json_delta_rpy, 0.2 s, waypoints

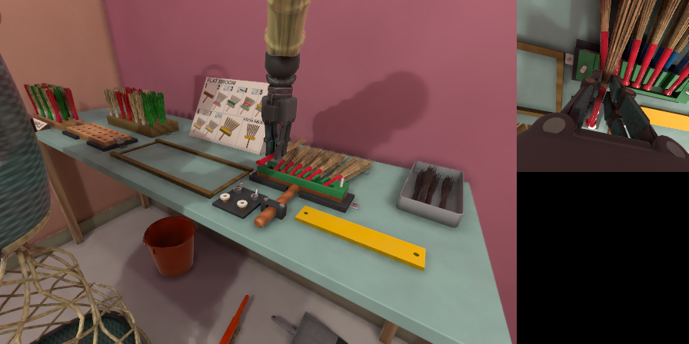R 670 -287 106, 0 0 -100, 13 -99 0, 16. Base. Camera 175 -690 355, 65 62 -45, 70 -72 2

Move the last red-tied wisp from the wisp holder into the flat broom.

{"arm": {"position": {"x": 35.9, "y": -41.0, "z": -0.4}, "rotation": {"roll": -0.3, "pitch": -0.3, "yaw": -1.5}, "grip": 0.12}}
